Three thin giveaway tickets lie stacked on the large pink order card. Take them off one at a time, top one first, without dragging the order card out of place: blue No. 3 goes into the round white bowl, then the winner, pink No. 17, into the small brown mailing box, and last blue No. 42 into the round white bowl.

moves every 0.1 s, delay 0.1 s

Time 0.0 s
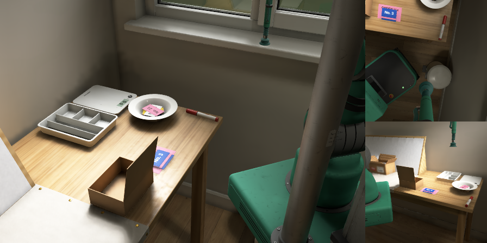C534 R562610520503600502511498599040e583520427

hold
R497501499500499500500
R493505498501498501500
R486511495502496501500
R479517492502494502500
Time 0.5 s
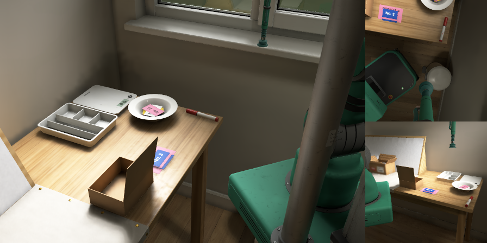C534 R559611520502600503509497600040e583520426

R471524489503491502500
R466530487504489503500
R463534484504488504500
R462535483504488504500
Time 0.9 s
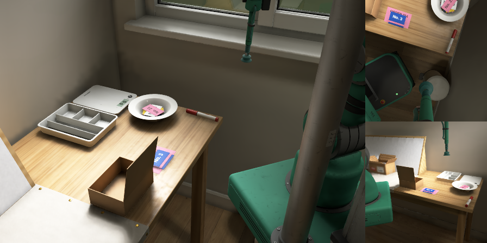C534 R546623515498600508495492600040e583521424

R461536483504488504500
R462536483504487504500
R462535482504487504500
R462535482504488505500
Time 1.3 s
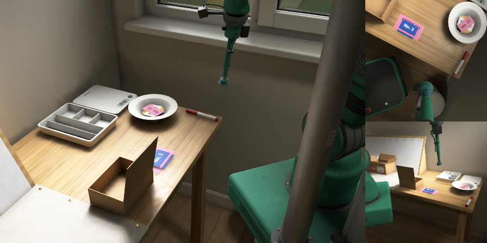C534 R529639507492599513477486596040e583522424

R461535483504488505500
R461534483504487505500
R461535482504487504500
R461534482504487504500
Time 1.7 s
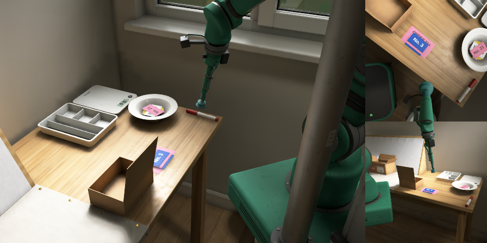C534 R512655500485597517460479589040e578524429

R460534483504487505500
R460534484504488505500
R463532486504489504500
R466529488504489504500
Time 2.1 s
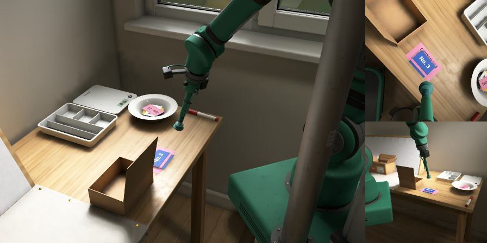C534 R494670492477595519446471579040e567528435

R474524492502492504500
R483519496
R491511499
R496504500
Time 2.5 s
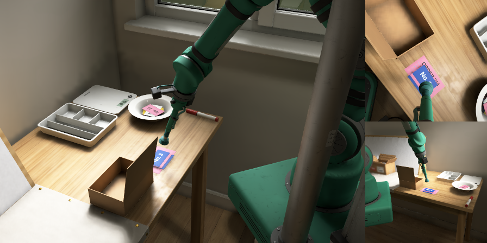C534 R484680489472594519440468573040e557533440

hold
hold
hold
hold
hold
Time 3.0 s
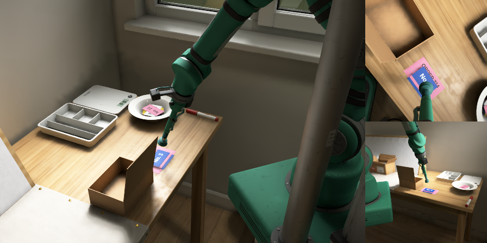C534 R484681489472594519440467573040e556534441

R501498500
hold
hold
R501500501500500499460
R499505503499500497500
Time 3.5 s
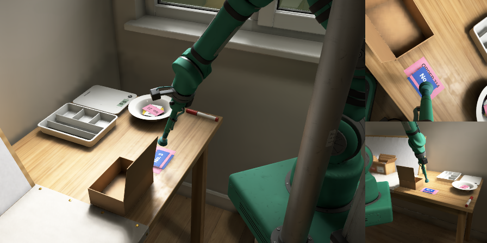C534 R484680489472594519440467573040e556534440

R497511504497500496500
R496517505496500494500
R495520506495500493500
R495522506494500492500
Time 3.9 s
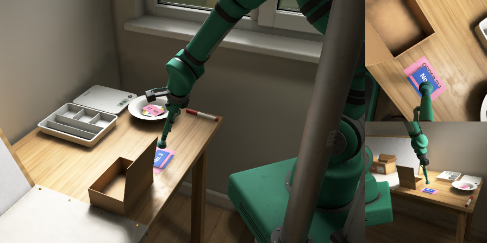C534 R483685491478596516438474574000e550537445

R497523505494500492500
R498520504496500493500
R499516502497500495500
R500513501
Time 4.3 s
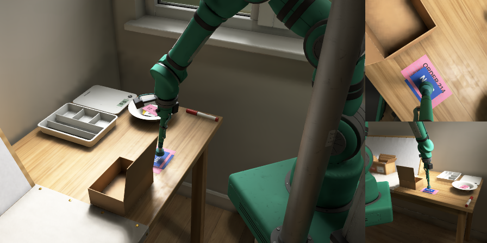C534 R481695493490599507436488576000e539545453

R501509501
R501504500
hold
hold
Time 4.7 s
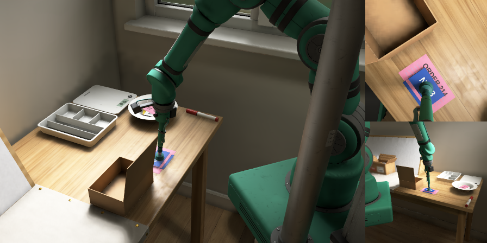C534 R481699494492599506436490576000e536548455

R501494501
R500488503
R499482511502502502500
R497476521503504504500
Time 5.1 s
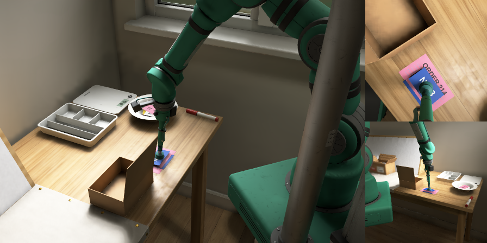C534 R481697494492599506436490576000e537547454

R497474531505505507500
R495474539507506509500
R495477545508506510500
R494479548508506510500
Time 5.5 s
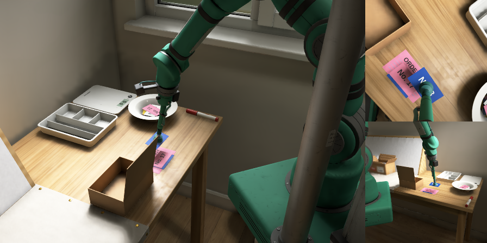C534 R479687507483598514443479579000e543542454

R494481549508507508500
R494482550507507507500
R493484550505506504500
R494486551502506501500
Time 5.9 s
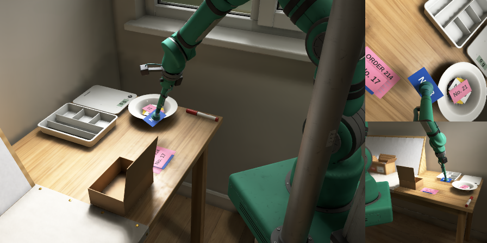C534 R476679528473593526454464581000e547542458

R494490551501505500500
R494494551501505500500
R495502545501504500500
R496510536501503501500
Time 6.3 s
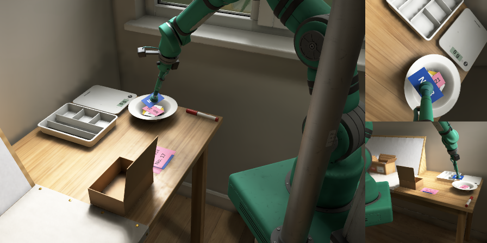C534 R473674550475592530461462584000e544548468

R497515523501502501500
R498514512
R500508504501501500500
hold
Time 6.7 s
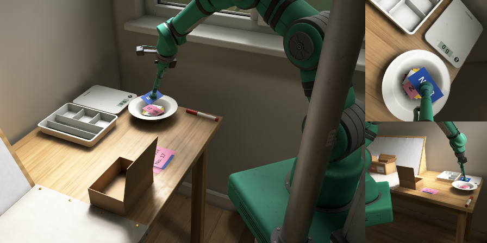C534 R472680561475592531464462585000e541555476

hold
hold
R500507499
R499515498
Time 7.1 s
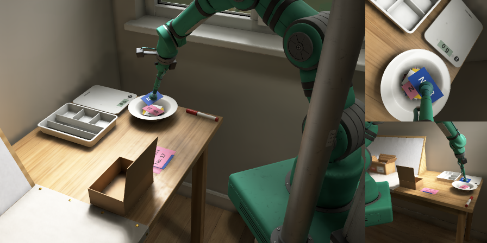C534 R472681561475592531464462585000e540555476

R499520499
R500519499
R500515500
R500509500
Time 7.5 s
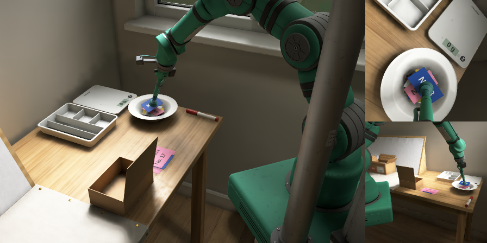C534 R472689561476592531464462585000e538559478

R501504500
hold
hold
hold
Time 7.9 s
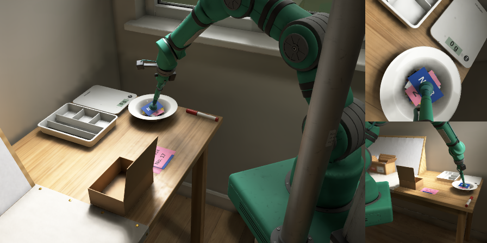C534 R472692561476592531464462585000e538561479

R500499500500500500530
R500498500
hold
hold
hold
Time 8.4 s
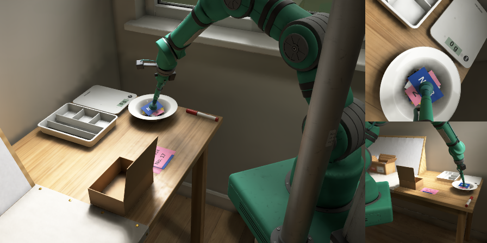C534 R471691561476592531464462585040e538561479

hold
R501496499
R501491497
R502485491500499500500
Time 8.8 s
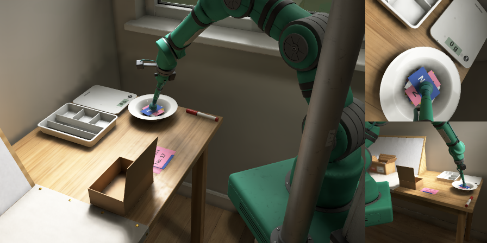C534 R471691561476592531464462585040e538561479

R505480482499498500500
R507478470499497500500
R509478460499497500500
R511480453499496499500
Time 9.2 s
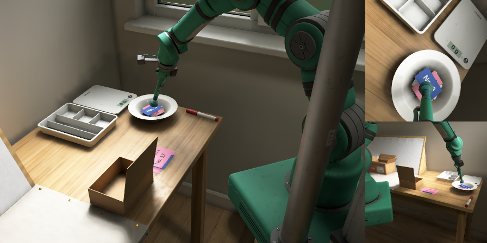C534 R473684553475592530462462584040e541553473

R511481450499496499500
R511485447498495498500
R511487448498494498500
R512489448498494499500
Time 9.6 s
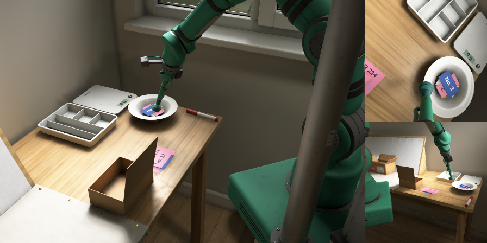C534 R477676532474592528457463582040e548542459

R512490447498494499500
R512492447498494499500
R511496447498493498500
R510503451498493498500
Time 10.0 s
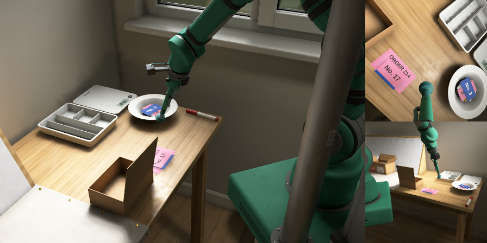C534 R482672509473593524449465578040e556534445

R509511458498493499500
R507516469498495499500
R504517482499497500500
R501513492
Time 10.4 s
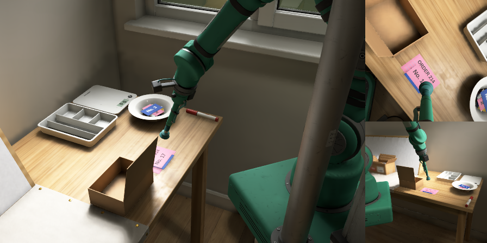C534 R486676491472594520441467574040e559532439

R501506497
hold
hold
R498506503498500497460
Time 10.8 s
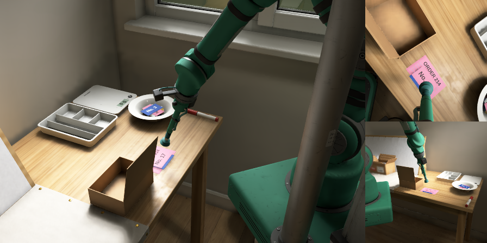C534 R486680488472594520440467573040e558533439

R496513505497500495500
R494518507496500494500
R495521507495500493500
R495524506494500492500
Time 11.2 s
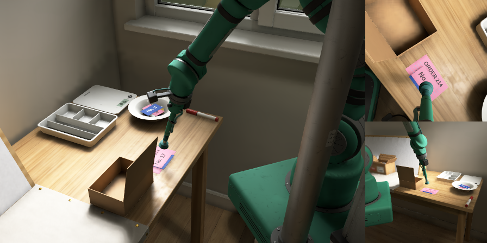C534 R484685490478596516439474574040e551537444

R496525505494500492500
R497522504495500493500
R499518503497500495500
R500513501
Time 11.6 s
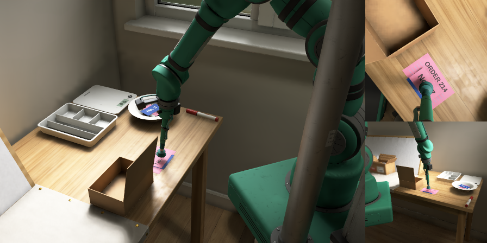C534 R482696493490599507436488576000e540545452

R500509500
hold
hold
R501495499
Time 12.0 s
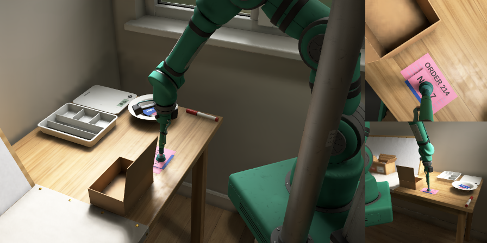C534 R482700493492599506436490576000e537548454

R500488498
R496478496500501502500
R492470492501503504500
R485463484501504506500
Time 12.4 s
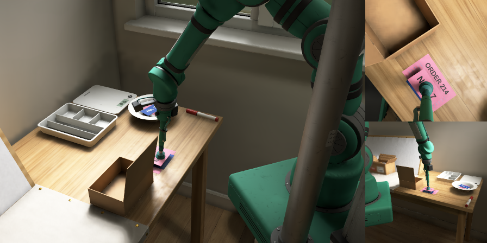C534 R481695492490599506437489577000e539545452

R479461477501505507500
R474464471501503507500
R471469467500499506500
R469477464499495504500
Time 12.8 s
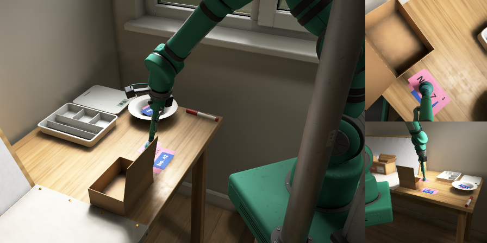C534 R472680483481598510443481580000e546537442

R467486462499491502500
R470499465499490500500
R475508471499492500500
R484514481499495501500
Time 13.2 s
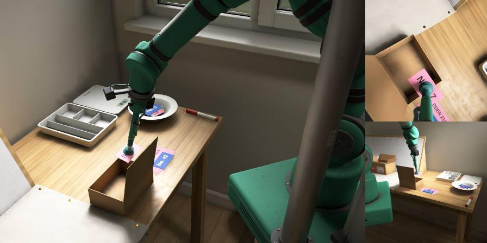C534 R458674467478597508435479573000e544536436

R492515490500497501500
R497510496
hold
hold
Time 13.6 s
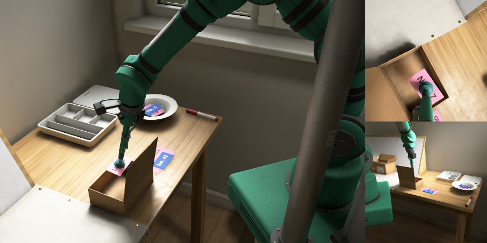C534 R453680461477597506431479569000e538539435

hold
R500508502
R500518504
R500526503
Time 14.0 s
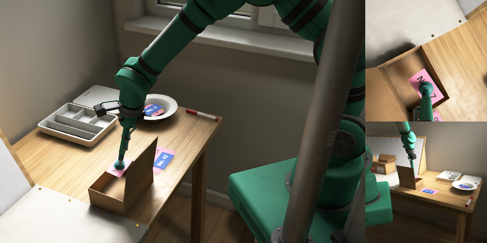C534 R453682462477597506431479570000e537540436

R500530502500501501500
R500530501
R500525500
R501518500
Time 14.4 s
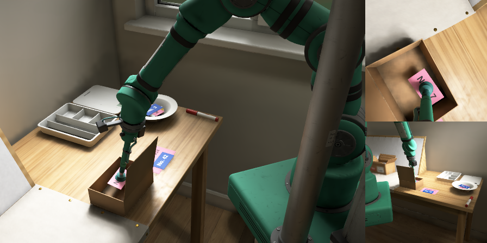C534 R453695462477597506432479570000e531546438

R501512500
R501506500
R501501500
hold
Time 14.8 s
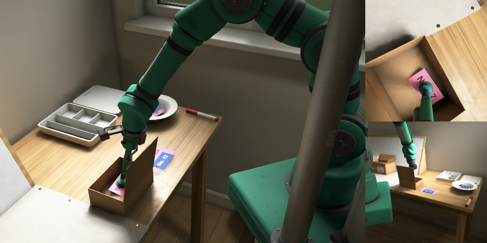C534 R453700462477597506432479570000e528550439

hold
R501498500500500500530
R501497500
R501493501
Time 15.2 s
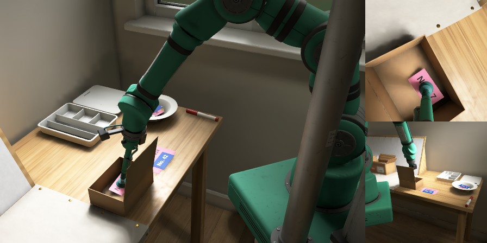C534 R453699462476597506432479570000e528549439

R501488501
R504478503500501500500
R509469506
R517462513501501501500
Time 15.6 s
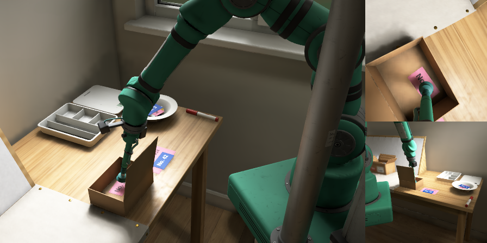C534 R454692463476597507432479571040e531546438

R526462519503501501500
R534467525504501501500
R539475529503502502500
R543482531503503502500
